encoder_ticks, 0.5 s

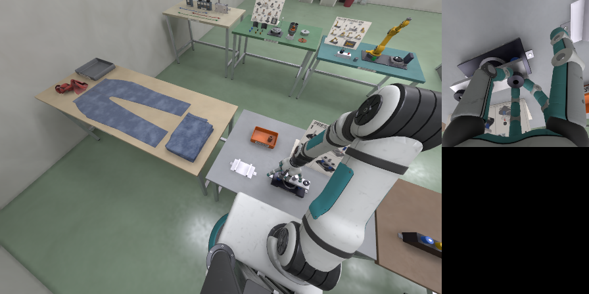R joints -1 35 129 0 16 -12, 447 10 965, 0 0 -100, 97 23 0, 27, tips 0 -20 146, 89 -29 145, 13 17 146, -13 18 146, -90 -29 145. Torso joints 860. Base. Camera 4 216 1790, 46 22 -86, 42 -91 0
2034,2445,3515,2053,2229,1906,27,0,-20,146,89,-29,145,13,17,146,-13,18,146,-90,-29,145,860,0,0,2048

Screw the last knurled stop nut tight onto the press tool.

2032,2446,3512,2041,2234,2599,11,0,-9,140,89,-29,146,4,8,140,-6,9,141,-90,-29,145,860,0,0,2048
